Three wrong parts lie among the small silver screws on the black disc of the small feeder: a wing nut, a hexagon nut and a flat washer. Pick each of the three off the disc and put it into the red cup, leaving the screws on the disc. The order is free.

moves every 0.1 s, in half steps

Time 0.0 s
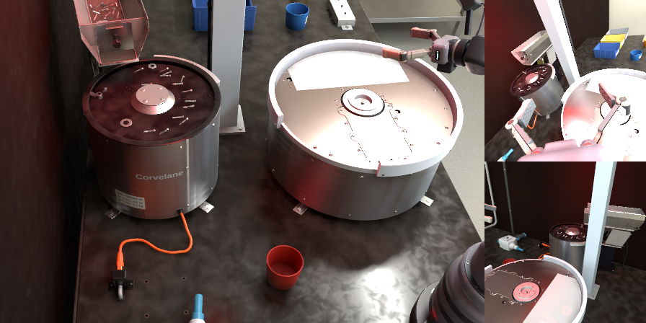C547 R576644463427529562566506575092

R500500500500500500460
R486504503498498496460
R465510509495492491460
R438520514491486485460
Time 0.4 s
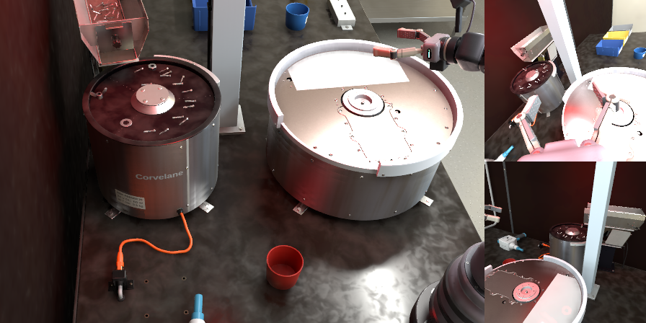C547 R571645464426534558563505578074

R418528519490482479460
R406530520488480477460
R404530521488480475460
R404530521490482475460
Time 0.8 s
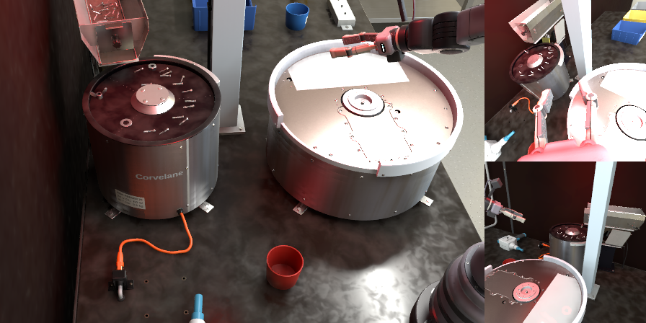C547 R551652469426551544552501585038

R404530521490482475460
R404530521490482475467
R404530521490482473500
R404530521490482473500
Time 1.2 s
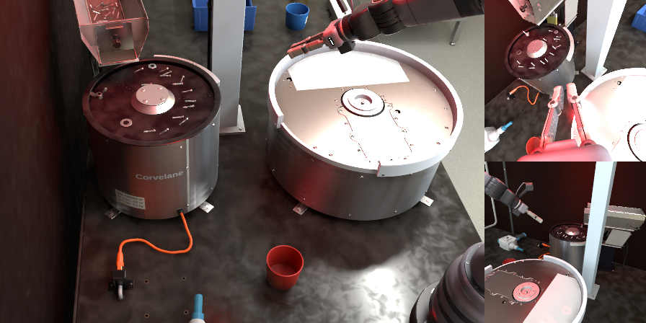C547 R530658473433568530540498592001

R406532522490482473500
R406534522492482473500
R408536522492482473500
R410540522492482473500
